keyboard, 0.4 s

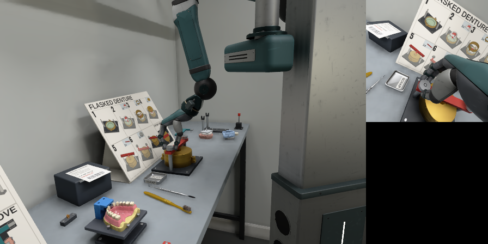R -59 264 798, -12 97 -21, -87 0 50, 20, tips 6 30 123, 24 62 125, 7 66 125. Base. Camera 364, -1 22 98, 100 4 0

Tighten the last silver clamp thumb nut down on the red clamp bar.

> k2 e3 j1 x15 thumb 2 0 0 index -1 -1 0 middle -1 -1 -1
